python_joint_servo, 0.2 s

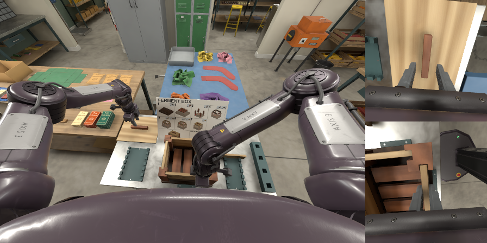R joints 90 20 -120 132 -67 -20 113, 241 -74 166, 0 0 -100, -100 8 0, 11. L joints 87 30 -126 57 -55 17 29, 585 307 105, 0 0 -100, 100 -8 0, 40. Torso joints 887. Base. Head 0 55. Camera 129 1 767, 57 0 -82, 0 -100 0
right.servo_j([1.574, 0.352, -2.091, 2.310, -1.168, -0.349, 1.964])
right.gripper.move(0.011)
left.servo_j([1.510, 0.526, -2.208, 1.000, -0.957, 0.291, 0.506])
left.gripper.move(0.040)
torso.move(0.887)
base.move(0.000, 0.000, 0.000)
head.move(-0.001, 0.961)

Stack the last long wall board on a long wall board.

right.servo_j([1.570, 0.352, -2.093, 2.307, -1.167, -0.352, 1.961])
right.gripper.move(0.026)
left.servo_j([1.510, 0.525, -2.208, 0.999, -0.957, 0.292, 0.506])
head.move(0.001, 0.961)
